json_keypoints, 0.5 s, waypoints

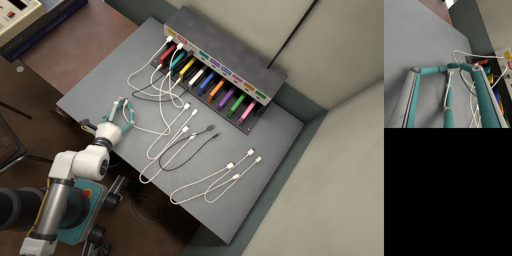R 460 -170 11, 89 14 -44, 35 -82 45, 2, tips 0 -5 197, 9 -2 197, -5 7 198. Base. Camera 180 -464 841, 32 3 -95, 33 -94 8
{"arm": {"points": [353.3, -187.0, 63.8, 455.7, -160.9, 5.8, 463.5, -179.0, 15.6], "thumb": [0.0, -5.3, 196.9], "index": [8.6, -1.6, 197.4], "middle": [-4.8, 6.6, 198.2]}, "base": [0.0, 0.0, 0.000]}

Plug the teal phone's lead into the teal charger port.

{"arm": {"points": [364.7, -189.7, 81.7, 449.7, -147.7, 1.7, 476.0, -198.4, 27.6], "thumb": [0.0, -28.9, 199.6], "index": [22.1, 12.7, 199.3], "middle": [-26.5, 14.7, 199.8]}, "base": [-0.1, -0.3, 0.000]}
